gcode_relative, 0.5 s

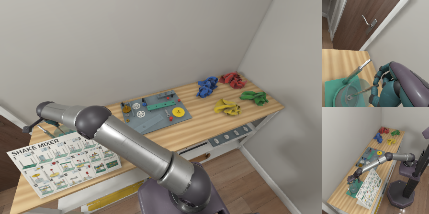R 630 533 197, 10 1 -99, 76 65 8, 0, tips 19 35 106, 21 53 108, 6 45 63, -10 43 56, -22 42 51. Base. Camera 15 128 832, 61 -25 -75, -37 -93 0

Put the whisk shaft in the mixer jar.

G91 G1 X0.2 Y-0.7 Z-19.8
